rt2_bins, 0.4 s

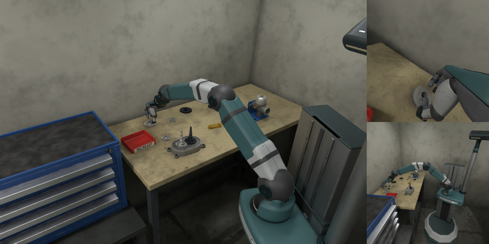R 427 -640 24, 14 1 -99, 31 -95 3, 18, tips 17 23 106, 17 70 108, 6 44 74. Base. Camera 484 622 759, -16 -85 -51, -98 18 1

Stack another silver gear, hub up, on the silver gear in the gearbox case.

0 128 128 115 128 128 128 207 128 128 128 128 128 128 128 128 128 128 128 128
